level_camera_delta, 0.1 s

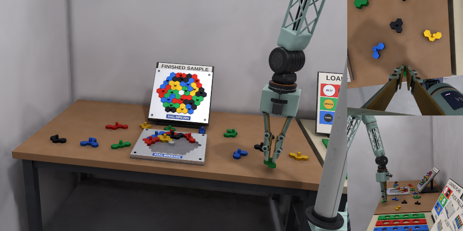R 376 549 1179, 0 100 0, 93 0 -38, 11. Base. Camera 609, 2 34 94, 100 -5 0

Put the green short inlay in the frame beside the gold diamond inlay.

R487477508500500500489 B500500500
